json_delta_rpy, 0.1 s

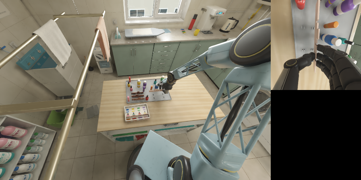R 652 284 114, 21 15 -97, 78 57 26, 0, tips 0 -12 175, 30 9 177, 0 9 177, -30 9 177. Base. Head 31 53. Camera 4 241 874, 51 31 -80, 51 -86 0

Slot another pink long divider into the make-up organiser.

{"arm": {"position": {"x": -22.6, "y": 8.5, "z": 5.8}, "rotation": {"roll": -1.2, "pitch": 1.5, "yaw": 0.2}}}
